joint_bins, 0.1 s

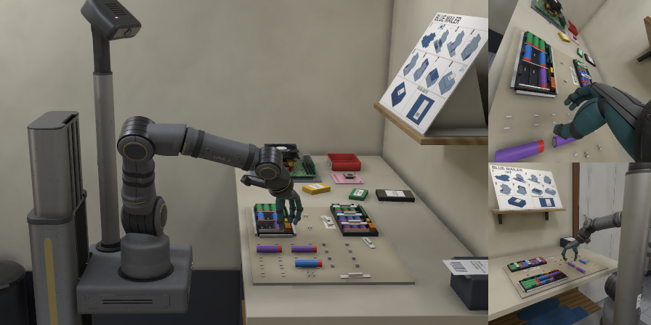R joints -78 -27 -84 112 5 51 -61, 435 -28 76, -1 1 -100, 66 75 0, 38, tips 12 14 105, 20 65 105, 5 65 105. Torso joints 386. Base. Camera 264 -1561 668, 3 96 -27, 100 -3 1

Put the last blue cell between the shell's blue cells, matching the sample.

107 110 112 101 116 152 110 121 128 128 128 128 128 128 128 128 128 128 128 128 128
